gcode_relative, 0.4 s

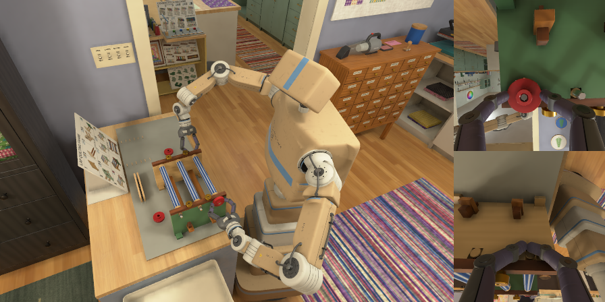R 473 -201 155, -16 46 -87, -95 -31 0, 0, tips 0 -11 144, 0 3 142. L 370 124 160, 30 -93 -22, 95 31 -1, 45, tips 0 23 144, 0 -38 146. Base. Camera 437 802 1116, -10 -72 -69, -99 11 3

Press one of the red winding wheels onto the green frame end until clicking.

T1 G91 G1 X2.5 Y-9.3 Z0.3 A0.0 B0.0 C0.0 S13.4
T1 M100 (thumb) 0.0 -9.9 4.0
T1 M100 (index) 0.0 13.7 5.5
T2 G91 G1 X-4.8 Y10.9 Z0.2 A0.0 B0.0 C0.0 S30.1
